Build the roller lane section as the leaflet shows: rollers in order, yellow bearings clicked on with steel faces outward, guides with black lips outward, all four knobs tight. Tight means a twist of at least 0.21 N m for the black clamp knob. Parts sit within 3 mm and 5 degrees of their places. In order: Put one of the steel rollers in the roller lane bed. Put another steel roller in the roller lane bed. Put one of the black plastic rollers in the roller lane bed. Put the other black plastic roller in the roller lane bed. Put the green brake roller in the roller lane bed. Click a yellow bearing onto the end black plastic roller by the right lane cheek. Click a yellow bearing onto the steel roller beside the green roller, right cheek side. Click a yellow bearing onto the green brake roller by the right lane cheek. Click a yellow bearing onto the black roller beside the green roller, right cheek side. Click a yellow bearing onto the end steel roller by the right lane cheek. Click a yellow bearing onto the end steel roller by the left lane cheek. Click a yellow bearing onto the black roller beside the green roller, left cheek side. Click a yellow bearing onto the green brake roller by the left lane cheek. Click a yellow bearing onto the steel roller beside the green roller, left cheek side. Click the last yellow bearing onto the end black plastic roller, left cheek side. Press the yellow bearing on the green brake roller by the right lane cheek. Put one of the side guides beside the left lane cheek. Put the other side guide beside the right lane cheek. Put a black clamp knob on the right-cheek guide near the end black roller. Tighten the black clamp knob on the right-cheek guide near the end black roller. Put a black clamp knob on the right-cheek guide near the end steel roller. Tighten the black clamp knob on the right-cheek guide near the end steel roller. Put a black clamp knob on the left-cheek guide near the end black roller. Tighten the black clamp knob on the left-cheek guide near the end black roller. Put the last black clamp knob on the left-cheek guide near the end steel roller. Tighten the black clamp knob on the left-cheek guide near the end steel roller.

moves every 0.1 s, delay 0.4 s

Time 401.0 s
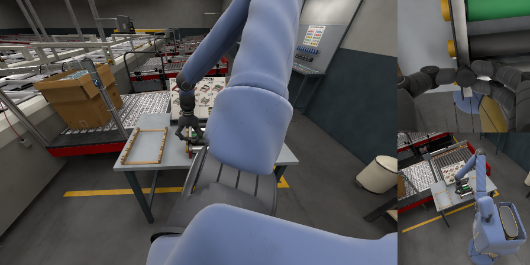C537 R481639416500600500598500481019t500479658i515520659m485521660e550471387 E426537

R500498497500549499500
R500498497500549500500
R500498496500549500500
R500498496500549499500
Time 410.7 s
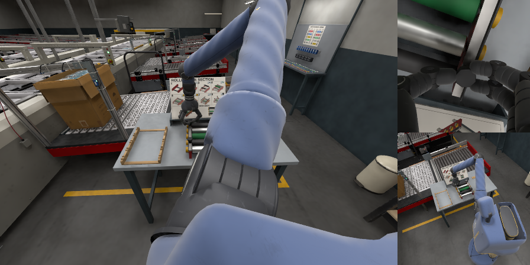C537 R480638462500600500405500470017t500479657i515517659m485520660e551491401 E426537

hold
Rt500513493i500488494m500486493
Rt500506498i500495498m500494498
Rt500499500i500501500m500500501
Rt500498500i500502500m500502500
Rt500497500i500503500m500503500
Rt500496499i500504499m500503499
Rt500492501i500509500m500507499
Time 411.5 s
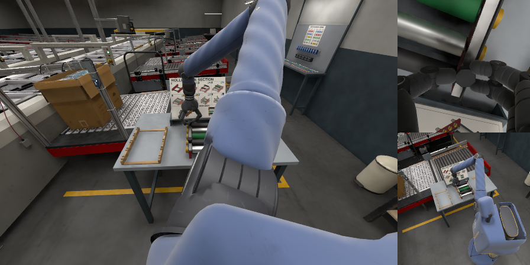C537 R480638462500600500406500466018t500478658i515518660m485520660e551491401 E426537

Rt500495500i500510500m500507499
Rt500497501i500509501m500505500
Ri500503500m500501500
Ri500499500
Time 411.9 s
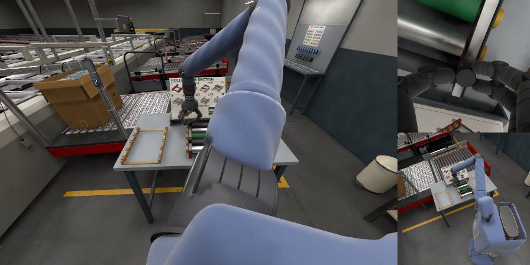C537 R480638462500600500406500467025t500475658i515521659m485524660e551491401 E426537

hold
hold
R501497498
hold
R500496499
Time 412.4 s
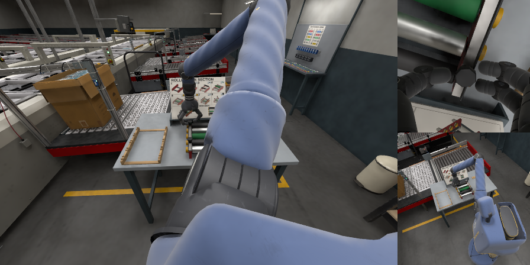C537 R480638462500600500405500467036t500470659i515529660m485528660e551491401 E426537

R500495499
R501488499
R501478498t500497500i500503500m500503500
R501464493t500492504i500511508m500511508
R501455487t500488509i500510508m500510508
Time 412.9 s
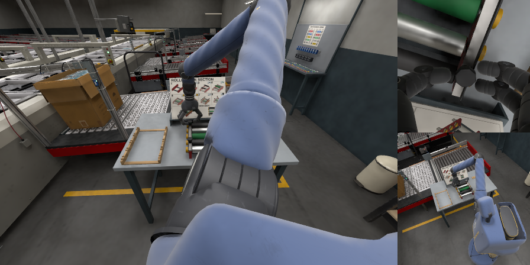C537 R480637462500600500405500467035t500470659i515528660m485528660e551491401 E426537

R501452480i500509508m500509508
R502456473
R502465476t500497503
R501475483t500497501
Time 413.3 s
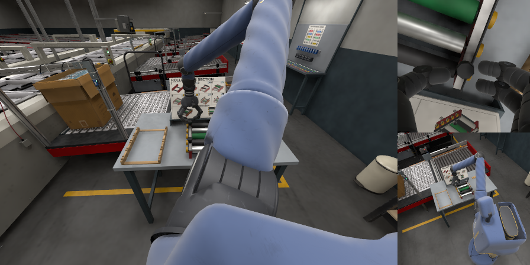C537 R480629461500600500405500467041t500468659i515531661m485531661e553486397 E426537

R500487491t500500499
R500495496
hold
hold
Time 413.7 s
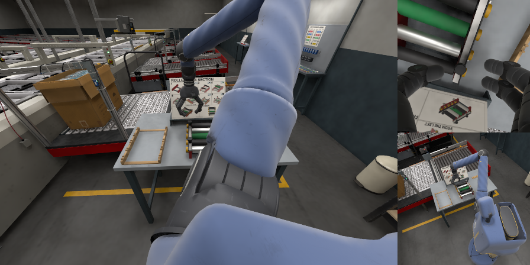C537 R480611452500600501405500467060t500458668i515540669m485540669e558475388 E426537

hold
hold
hold
R501498499e497500502
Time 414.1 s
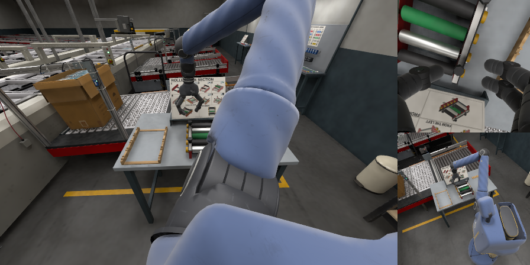C537 R480608450500600500405500467060t500458667i515540669m485540669e559473385 E426537

hold
hold
hold
hold
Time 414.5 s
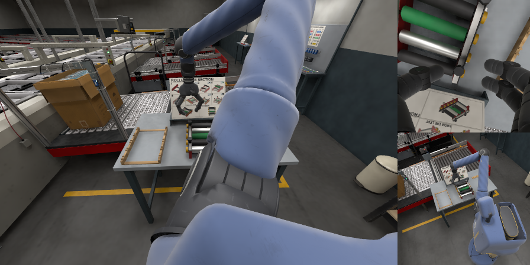C537 R480608450500600500405500467060t500458667i515540669m485540669e558473386 E426537

hold
hold
R501498498
hold
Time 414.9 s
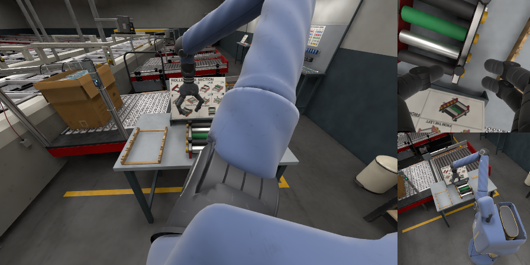C537 R481608450500600500405500467060t500458667i515540669m485540669e558473385 E426537

hold
hold
hold
hold
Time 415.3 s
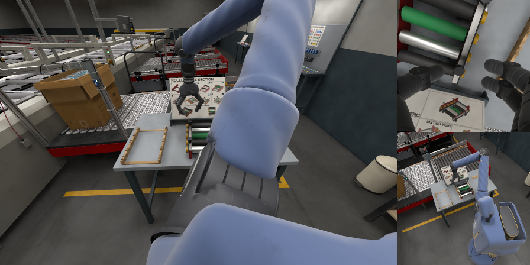C537 R481608450500600500405500467060t500458667i515540669m485540669e558473385 E426537

done
